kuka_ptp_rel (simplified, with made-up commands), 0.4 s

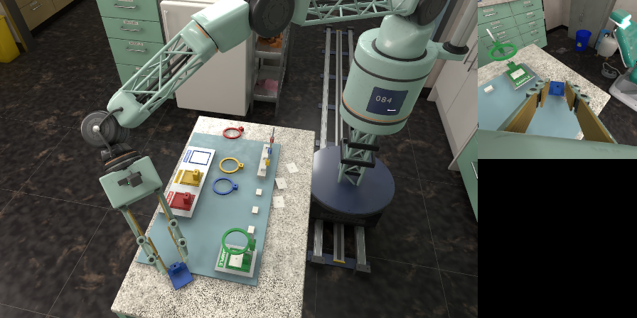R joints 46 76 44 -127 -73 74, 954 -578 60, 52 56 -64, 65 -75 -12, 42. Torso joints 190. Base. Camera 1276 -342 788, -67 -15 -73, -21 98 0

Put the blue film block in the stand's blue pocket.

PTP_REL {A1 -0.18, A2 0.73, A3 -0.35, A4 0.16, A5 0.35, A6 -0.23}
